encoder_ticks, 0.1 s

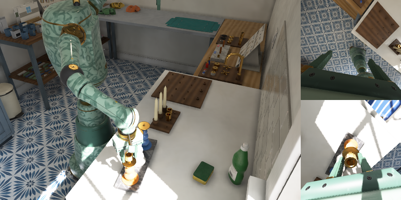R joints 65 81 -81 50 -108 89 6, 322 -717 166, 0 0 -100, -90 -44 0, 43. L joints 133 42 -116 77 161 -124 74, 482 307 493, 1 0 -100, 0 -100 0, 110. Torso joints 511. Base. Camera 391 -1401 945, 2 81 -59, 100 -2 1
2787,2969,1132,2621,817,3058,2114,43,3563,2523,731,2924,3884,637,2893,110,511,0,0,2048

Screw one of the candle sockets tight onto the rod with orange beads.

2787,2967,1131,2618,816,3059,1862,43,3563,2523,731,2924,3884,637,2893,110,511,0,0,2048
